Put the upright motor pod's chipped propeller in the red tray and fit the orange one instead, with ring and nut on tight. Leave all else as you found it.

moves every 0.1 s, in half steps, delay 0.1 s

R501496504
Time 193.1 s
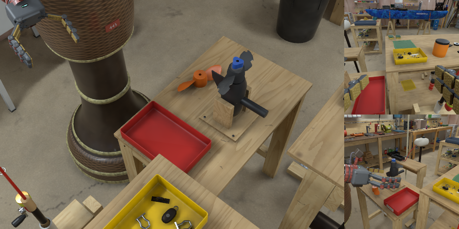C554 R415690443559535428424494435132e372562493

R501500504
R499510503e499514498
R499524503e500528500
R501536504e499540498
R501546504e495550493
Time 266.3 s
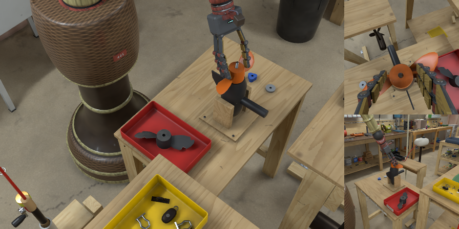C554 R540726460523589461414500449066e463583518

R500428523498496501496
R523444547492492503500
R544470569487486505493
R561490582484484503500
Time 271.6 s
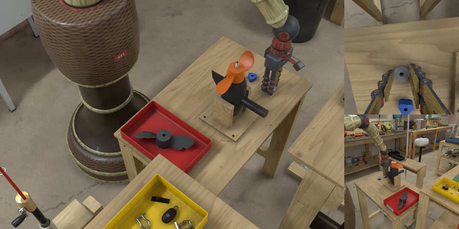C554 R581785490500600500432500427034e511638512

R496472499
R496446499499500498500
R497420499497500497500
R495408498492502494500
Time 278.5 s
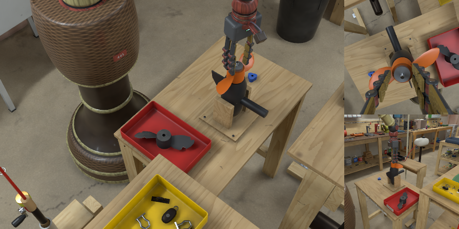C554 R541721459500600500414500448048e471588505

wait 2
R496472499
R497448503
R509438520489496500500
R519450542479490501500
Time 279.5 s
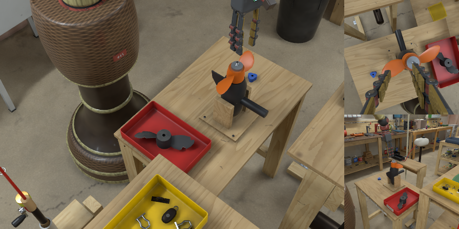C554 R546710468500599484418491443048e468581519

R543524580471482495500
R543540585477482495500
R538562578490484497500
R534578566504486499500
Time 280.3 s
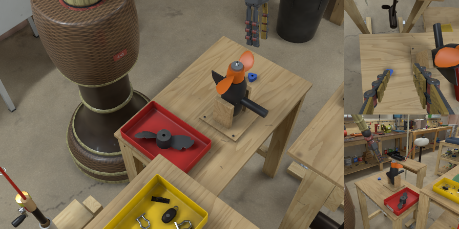C554 R564735499507595469433481428052e486593532

R502600512537496508500
R501602510534498505500
R500598506524500502500
R501588502513500502500
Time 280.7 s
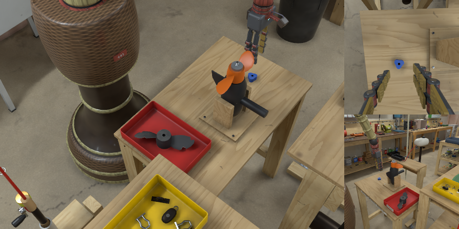C554 R565757503500600494435495424052e497608523

R498566501506500500500
R496542499
R497516499
R497502499
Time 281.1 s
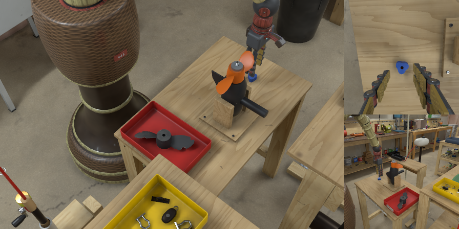C554 R565773503499600500435499424052e503619519

hold
hold
R497512499
R497528499
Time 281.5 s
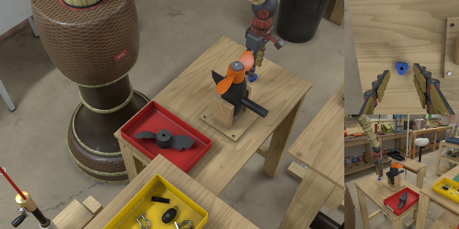C554 R565774503500600500435500424052e504619519

R496540501
R498536501
R498528501
R497514499
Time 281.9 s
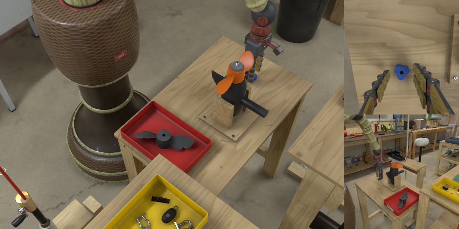C554 R565781503499600500435500424052e506625518

R496506499
hold
hold
R498496501500500500460
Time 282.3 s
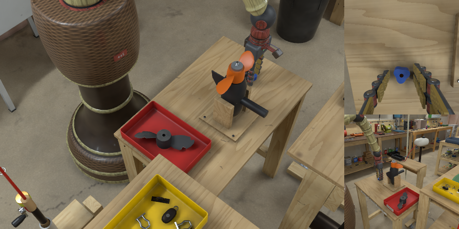C554 R565784503500600500435500424052e507627518

R498496501500500500460
R498496501500500500460
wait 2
R496496501499500498460
R498496501499500498460
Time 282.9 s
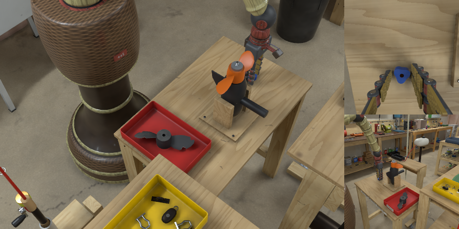C554 R565784503500600500435500424043e507628518

R497496499500500500465
R497496499
hold
hold
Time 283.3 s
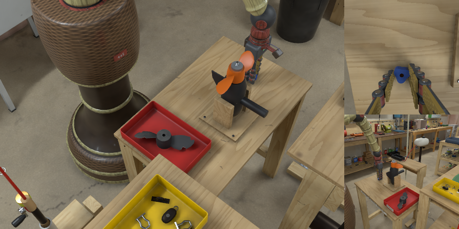C554 R565784503500600500435500424031e507627518

hold
hold
hold
R498472501
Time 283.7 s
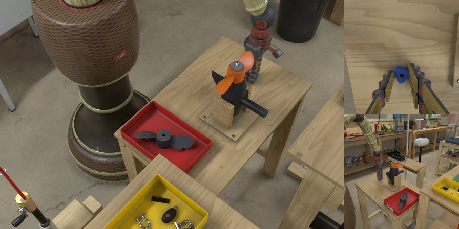C554 R565784503500600500435500424030e507627518

R496448501
R494426502497498497500
R486418503492498494500
R479410505481496490500
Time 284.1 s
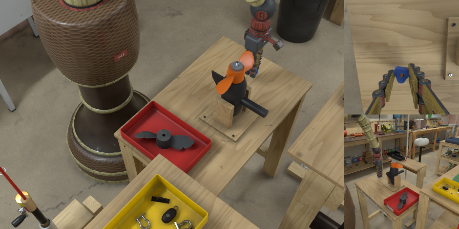C554 R564773503502600498436500423030e504620519

R470408506474494486500
R467408508469494483500
R464408506469494483500
R461406499469496485500
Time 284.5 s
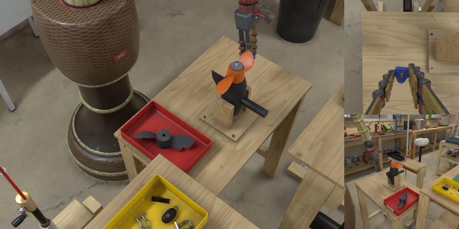C554 R558754504513597480438492422030e492602528

R459402487473496488500
R459402474480498492500
R459408461489502498500
R462418446497504503500
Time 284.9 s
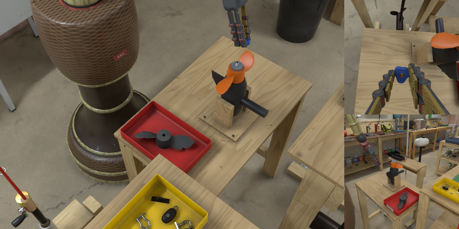C554 R550734501522591464439484422030e474589535

R465428436505506509500
R465438425514508514500
R468448420521510516500
R471456417527510516500
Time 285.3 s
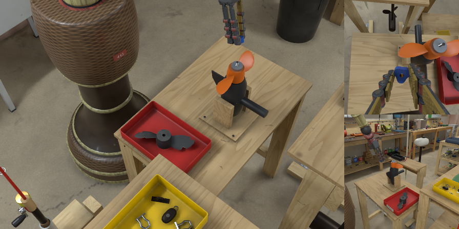C554 R543720487514594469437484424030e464579530

R473464418531510515500
R478468421532510512500
R481470428531508510500
R485476446524506507500
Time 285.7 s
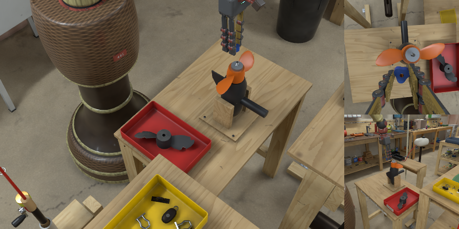C554 R538713470503599490432495427030e463578518

R487484464516504503500
R492490484507502502500
hold
hold
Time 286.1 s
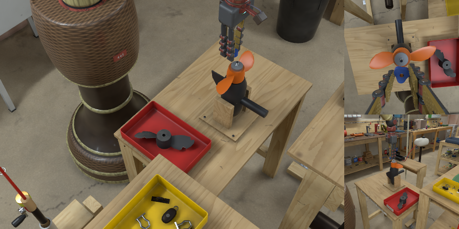C554 R537711463500600501431501428030e464581510

hold
R507500489
R516500479
R518504479
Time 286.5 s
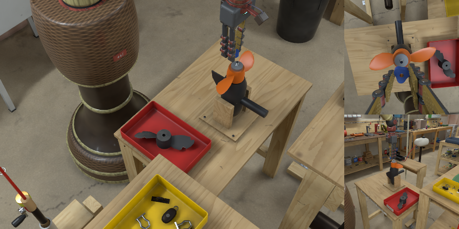C554 R538711462500600500431500428030e465581510

R514506485
R506506492
R499504498
hold
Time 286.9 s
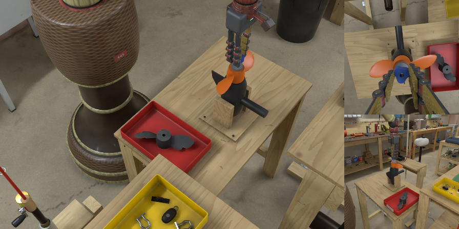C554 R541713459500600500431500428030e468584507

hold
hold
hold
R497500499
R497506499
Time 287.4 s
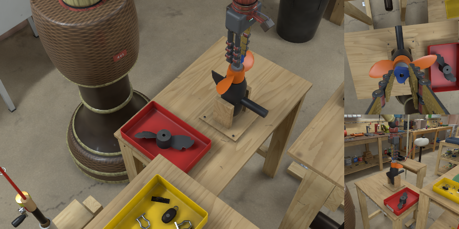C554 R541713459500600500431500428030e468584507

R496512501
R496514501
R498508501
hold
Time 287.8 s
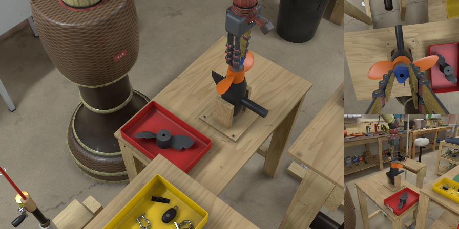C554 R541716459500600500431500428030e469586507

R498500501
hold
R498500501500508500500
R498500501500546500500
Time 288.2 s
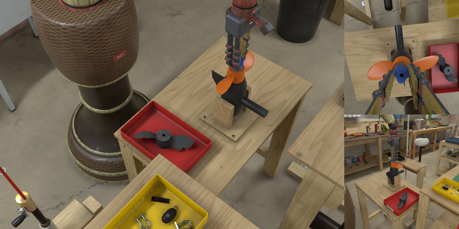C554 R541716459500600500431500428030e469586506

R498500501500588500500
R498500501500610500500
R498500501502614499500
R498500501502616499500
